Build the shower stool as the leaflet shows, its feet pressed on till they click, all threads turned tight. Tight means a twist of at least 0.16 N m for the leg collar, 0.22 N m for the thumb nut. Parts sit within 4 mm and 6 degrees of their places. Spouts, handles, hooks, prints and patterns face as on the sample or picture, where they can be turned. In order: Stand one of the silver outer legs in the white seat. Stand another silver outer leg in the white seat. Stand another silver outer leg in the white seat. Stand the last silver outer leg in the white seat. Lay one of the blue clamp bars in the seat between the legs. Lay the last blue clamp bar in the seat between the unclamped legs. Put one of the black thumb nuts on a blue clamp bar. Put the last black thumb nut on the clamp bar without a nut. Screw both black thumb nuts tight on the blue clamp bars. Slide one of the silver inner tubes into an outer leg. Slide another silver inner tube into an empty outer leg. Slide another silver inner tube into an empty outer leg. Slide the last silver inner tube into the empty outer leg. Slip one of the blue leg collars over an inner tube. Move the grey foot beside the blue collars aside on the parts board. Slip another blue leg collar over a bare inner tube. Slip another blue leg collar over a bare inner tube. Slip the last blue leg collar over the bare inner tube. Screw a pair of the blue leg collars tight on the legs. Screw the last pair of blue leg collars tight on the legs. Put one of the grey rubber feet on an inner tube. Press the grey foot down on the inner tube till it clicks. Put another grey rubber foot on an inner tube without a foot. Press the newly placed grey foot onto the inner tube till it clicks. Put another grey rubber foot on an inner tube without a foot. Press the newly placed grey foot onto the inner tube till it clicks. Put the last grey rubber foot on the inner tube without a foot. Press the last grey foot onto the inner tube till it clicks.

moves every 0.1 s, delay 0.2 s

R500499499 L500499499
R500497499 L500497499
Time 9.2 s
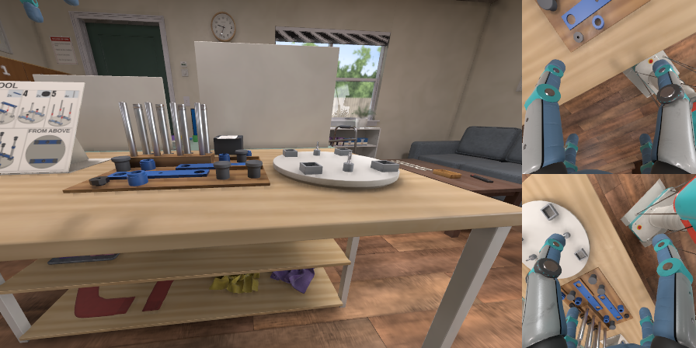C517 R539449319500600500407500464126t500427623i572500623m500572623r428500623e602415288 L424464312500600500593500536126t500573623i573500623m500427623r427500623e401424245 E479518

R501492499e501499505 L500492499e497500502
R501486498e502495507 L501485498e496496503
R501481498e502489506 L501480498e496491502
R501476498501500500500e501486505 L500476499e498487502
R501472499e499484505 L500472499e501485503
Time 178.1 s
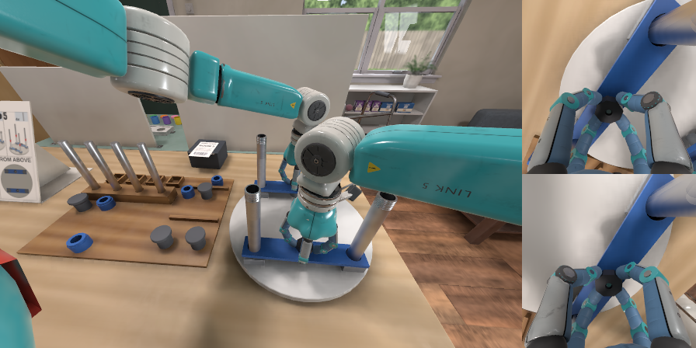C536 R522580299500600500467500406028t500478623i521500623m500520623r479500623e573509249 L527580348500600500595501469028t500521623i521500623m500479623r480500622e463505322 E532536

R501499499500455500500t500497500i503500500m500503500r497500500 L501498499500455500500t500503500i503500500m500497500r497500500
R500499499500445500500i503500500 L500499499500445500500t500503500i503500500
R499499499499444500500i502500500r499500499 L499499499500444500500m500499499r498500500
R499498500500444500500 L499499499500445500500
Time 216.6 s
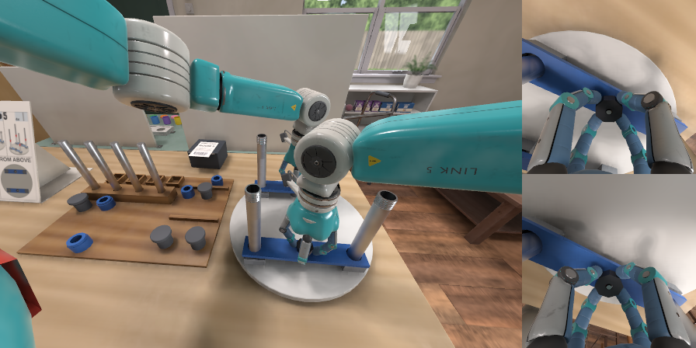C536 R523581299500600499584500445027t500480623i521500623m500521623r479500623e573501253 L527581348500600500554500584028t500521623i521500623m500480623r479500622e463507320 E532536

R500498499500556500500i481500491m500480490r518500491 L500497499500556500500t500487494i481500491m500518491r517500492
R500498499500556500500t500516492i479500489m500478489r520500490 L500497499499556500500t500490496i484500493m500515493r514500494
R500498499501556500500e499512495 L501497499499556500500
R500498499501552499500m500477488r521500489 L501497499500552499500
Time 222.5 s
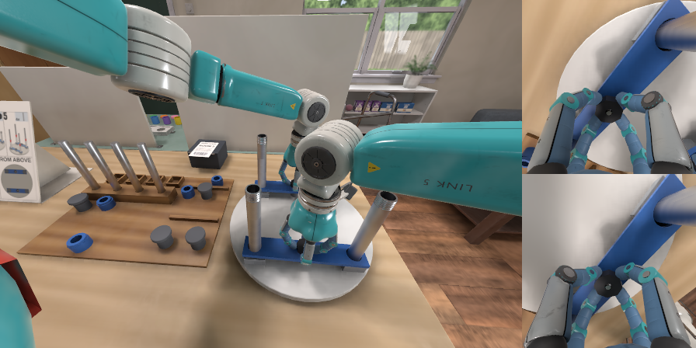C536 R523581299500600500480500402027t500479623i520500622m500520623r479500623e573506251 L527581348500600500598500480027t500521622i521500622m500480622r480500623e464504322 E532536

hold
R500498499500505500500t500513494i482499491m500480490r520499490 L500498499500504500500
R500498500500510499500t500516492i478499488m500477487r523499487 L500498499500508500500t500480489i469500481m500529481r530500481
R500499500500512499500t500518490i475499485m500474484r527499484 L500498499500510500500t500477486i466500477m500533477r533500477
R500499499500511500500t500521488i471499482m500470481r530499481 L500498499500510500500
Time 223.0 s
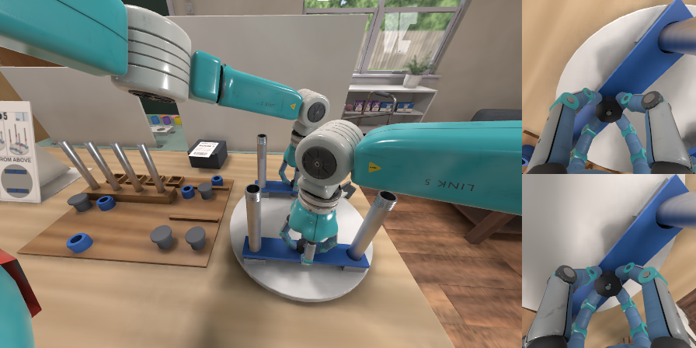C536 R523581299500600500478500403027t500479623i520500622m500520623r479500623e573506251 L527581348500600500598500478027t500521622i521500622m500480622r480500623e464504322 E532536

R500498499500507500500t500523486i469499479m500467478r533499478 L500498499500507500500t500477486
Rt500524485i467499477m500466476r534499476 Lr533500476
hold
Rr534499476
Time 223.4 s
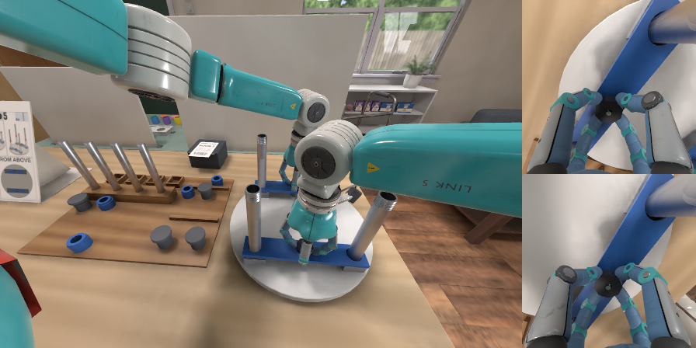C536 R523581299500600500465500406026t500479622i519500622m500519623r479500622e573507250 L527581348500600500594500466026t500520622i521500622m500480622r481500622e464504322 E532536

Rt500519490i474499485m499473484r527499484 Lt500482490i473500484m501526484r526500484
Rt500507497i490500496m500490496r510500496 L501497499500500500500t500494497i490500496m500510496r510500496
Rt500499500i501500500m500501500r499500500 L501497500500496500500t500501500i501500500m500499500r499500500
R500498500501502500500t500498500i502500500m500502500r498500500 L501497500500479500500t500502500i502500500m500498500r498500500
Rt500497500i503500500m500503500r497500500 L501497499500462500500t500503500i503500500m500498500r498500500
R500499499500501500500 L500498499500453500500
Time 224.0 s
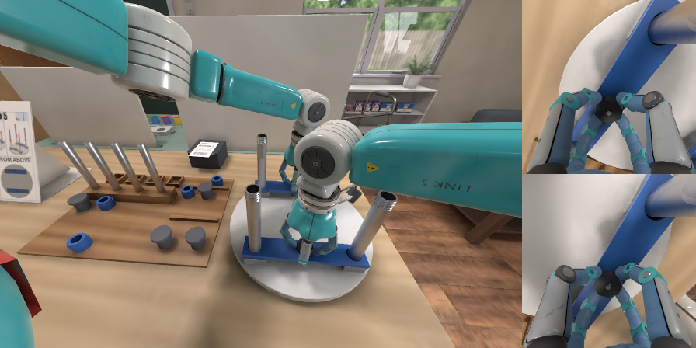C536 R523581299500600500465500406029t500478623i520500623m500520623r478500623e573507250 L527581348500600500595500468029t500521622i522500623m500479623r479500623e464504322 E532536

Rt500499500 L500499499500455500500t500501500m500500499r500500499
R499499499 L499499499500471500500t500499500
Ri502500500m500503500
Rt500499500i502500500r499500500
